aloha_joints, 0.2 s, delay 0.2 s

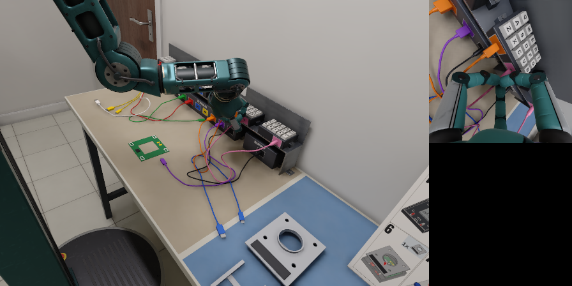R joints 30 15 80 36 -99 25, 521 -134 106, 59 -2 -81, 38 -88 29, 0, tips 0 -9 138, 5 3 135, -9 5 138. Torso joints 813. Base. Camera -30 -603 554, 56 57 -60, 76 -64 9
[0.523, 0.258, 1.394, 0.630, -1.732, 0.438, 0.00, 0.000, -0.009, 0.138, 0.005, 0.003, 0.135, -0.009, 0.005, 0.138, 0.813, 0.000, 0.000, 0.000]

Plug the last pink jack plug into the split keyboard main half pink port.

[0.501, 0.311, 1.315, 0.628, -1.698, 0.440, 0.00, 0.000, 0.001, 0.131, -0.003, -0.002, 0.129, 0.003, -0.001, 0.128, 0.813, 0.000, 0.000, 0.000]
